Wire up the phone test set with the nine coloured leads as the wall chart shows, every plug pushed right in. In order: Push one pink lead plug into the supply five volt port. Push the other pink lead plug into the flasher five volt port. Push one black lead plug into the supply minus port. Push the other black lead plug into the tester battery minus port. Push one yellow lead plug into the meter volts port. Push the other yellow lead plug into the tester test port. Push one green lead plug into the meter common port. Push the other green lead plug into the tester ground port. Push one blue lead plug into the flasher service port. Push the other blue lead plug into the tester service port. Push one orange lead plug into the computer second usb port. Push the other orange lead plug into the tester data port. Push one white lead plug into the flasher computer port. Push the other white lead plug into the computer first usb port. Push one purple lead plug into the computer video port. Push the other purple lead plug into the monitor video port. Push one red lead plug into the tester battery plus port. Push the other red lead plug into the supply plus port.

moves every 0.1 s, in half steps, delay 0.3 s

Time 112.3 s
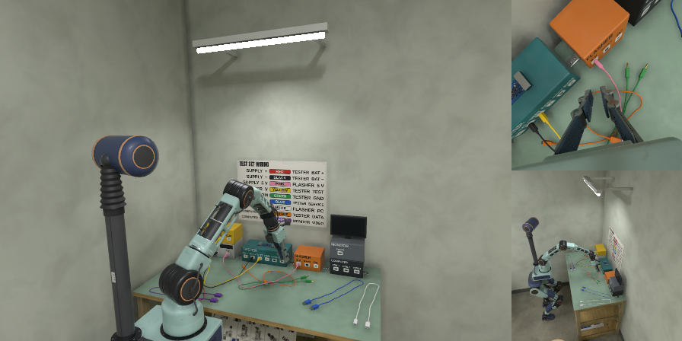C508 R535667626529593524560502420020e485565535

R517534492500508500500
R501522502
hold
hold
hold
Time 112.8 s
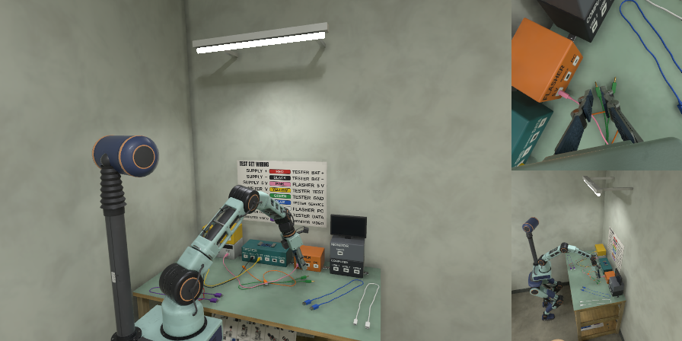C508 R553674616534593515537501407020e490570537

hold
R500524500500494500500e512508499
R499548498500490500500e517516502
R500552497500492500500e512518506
R500536500e506514508
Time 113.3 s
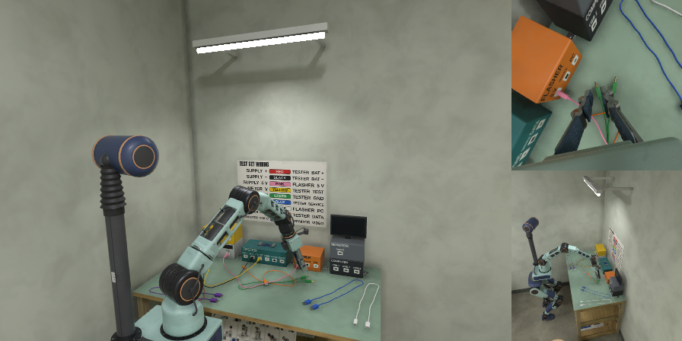C508 R553676616534593515538501408020e491571537

R500518500e502508506
R500506500500500500480e501502502
hold
hold
hold
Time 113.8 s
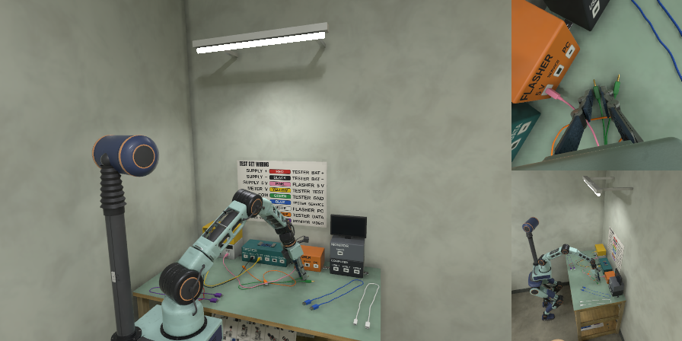C508 R553685616533593516541501409020e492575539

hold
hold
R500498500
R500478500
R497452500
R489420499500496500500
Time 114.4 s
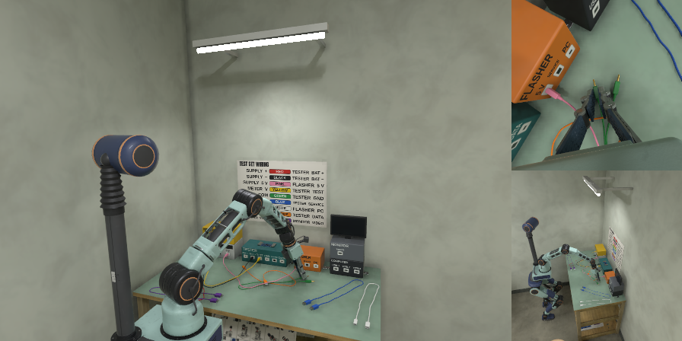C508 R553685616533593516541501409010e492574539

R479396499500490500500
R465380497500482500500
R455376494500478500500e474440444
R449372494498476501500
R449374494498474501500
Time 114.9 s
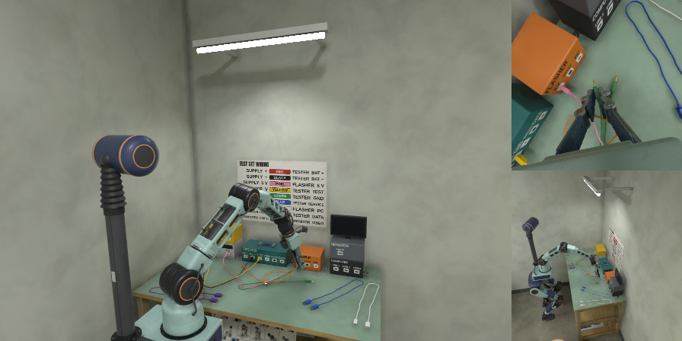C508 R550665615533592519546501411010e487563531

R449376497498474501500
R449374497500476500500
R452372497500478500500
R452370497500480500500
R454372496500480500500
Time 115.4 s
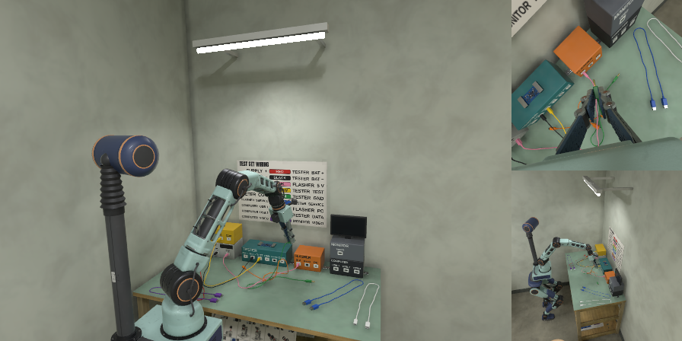C508 R538634614529592525564501423010e480551519

R454370496500480500500e480486480
R456370496502482499500e486490488
R459374496503484498500
R463374498508486497500
R468374497511488494500
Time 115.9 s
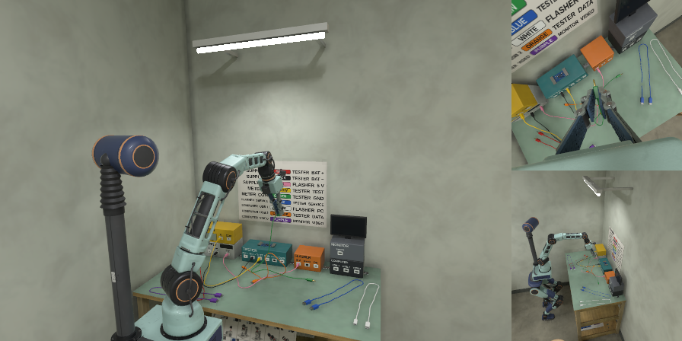C508 R525599612525592531577500437010e471544511

R475378497514490492500
R480382498517492489500
R488386497520496487500
R492388496525498486500
R495392496528498483500
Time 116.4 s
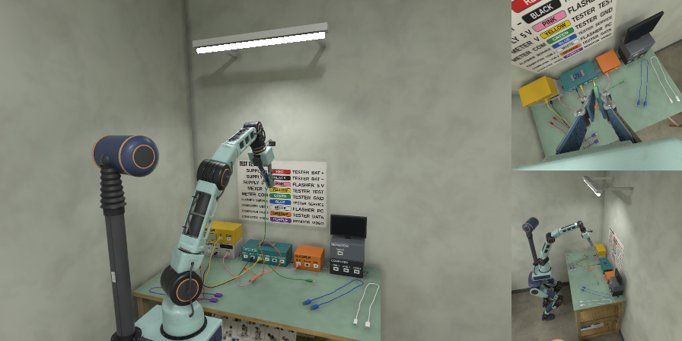C508 R515562611525587543585501448010e465541509

R498394497529498482500
R499398498528500483500
R499402498529500485500
R497404500531500484500
R498402497529500482500
